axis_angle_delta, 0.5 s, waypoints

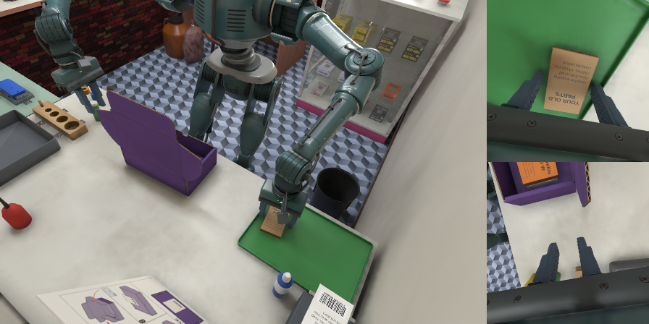R 522 -172 957, 2 25 -97, 100 -3 1, 29. L 519 413 820, 1 0 -100, 4 -100 0, 73. Base. Camera 949 467 1495, -62 -25 -74, -45 89 8

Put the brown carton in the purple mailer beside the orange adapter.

right position: 0.0 0.0 0.0
left position: 0.0 0.0 -0.2; rotation: 0.08 -0.93 -0.36 0.2; gripper: 4.8
base: 0.0 0.0 0.0
